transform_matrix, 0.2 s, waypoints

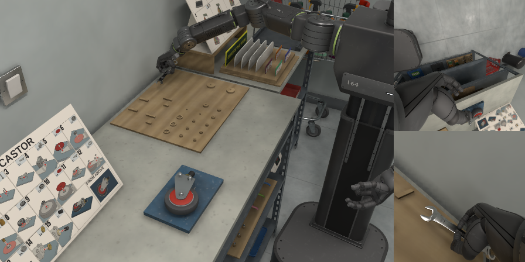R 94 -809 61, 1 1 -100, 9 -100 -1, 3, tips 14 27 90, 16 47 92, 5 38 53, -9 36 47, -18 35 42. L 471 65 161, 61 -79 0, 0 0 100, 40, tips 13 -13 104, 20 -65 105, 5 -65 105, -8 -33 56, -18 -33 50. Base. Camera 1312 136 938, -67 -43 -61, -54 84 0
right matrix: 0.995 0.095 0.008 0.094 0.095 -0.995 0.011 -0.809 0.009 -0.010 -1.000 0.061; gripper: 0.003; thumb: 0.014 0.027 0.090; index: 0.016 0.047 0.092; middle: 0.005 0.038 0.053; ring: -0.009 0.036 0.047; little: -0.018 0.035 0.042
left matrix: 0.794 -0.002 0.608 0.471 0.608 -0.003 -0.794 0.065 0.004 1.000 -0.001 0.161; gripper: 0.040; thumb: 0.013 -0.013 0.104; index: 0.020 -0.065 0.105; middle: 0.005 -0.065 0.105; ring: -0.008 -0.033 0.056; little: -0.018 -0.033 0.050
base: 0.000 0.000 0.000

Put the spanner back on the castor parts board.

right matrix: 0.997 0.071 0.004 0.086 0.071 -0.997 0.003 -0.831 0.004 -0.003 -1.000 0.050; gripper: 0.000; thumb: 0.015 0.035 0.086; index: 0.017 0.041 0.089; middle: 0.005 0.037 0.053; ring: -0.009 0.036 0.046; little: -0.018 0.034 0.043
left matrix: 0.794 -0.003 0.608 0.471 0.608 -0.001 -0.794 0.065 0.003 1.000 0.001 0.161; ring: -0.008 -0.034 0.055
